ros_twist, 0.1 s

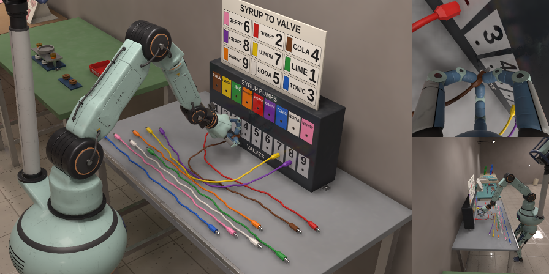R 629 65 74, 74 -2 -68, 31 -88 37, 13, tips 0 -16 132, 11 6 132, -13 7 133. Base. Camera -477 -1204 1101, 52 68 -52, 79 -61 0

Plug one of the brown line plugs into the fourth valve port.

twist: {linear: {x: 0.012, y: -0.009, z: -0.001}, angular: {x: 0.02, y: 0.10, z: 0.08}}
gripper: {position: 0.000}
thumb: {thumb_x: 0.000, thumb_y: 0.000, thumb_z: 0.000}
index: {index_x: 0.000, index_y: 0.000, index_z: 0.000}
middle: {middle_x: 0.000, middle_y: 0.000, middle_z: 0.000}
cmd_vel: {linear: {x: 0.000, y: 0.000}, angular: {z: 0.00}}
